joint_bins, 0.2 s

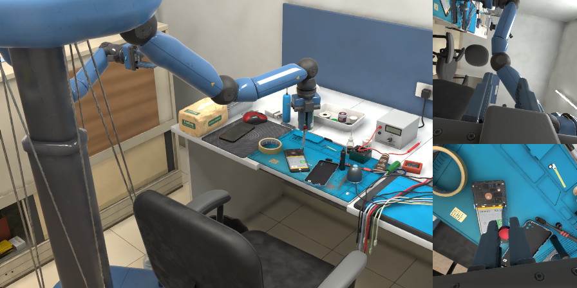R joints 55 39 60 0 -99 104, 408 -691 882, 0 0 -100, 34 -94 0, 16. L joints -14 22 87 92 -96 19, 473 -112 1097, -35 -94 -1, -1 0 100, 35. Torso joints 686. Base. Camera -1325 -737 1774, 85 19 -49, 19 -98 -4

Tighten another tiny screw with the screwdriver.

128 128 127 128 128 46 1 128 128 128 128 128 128 94 128 128 128 128
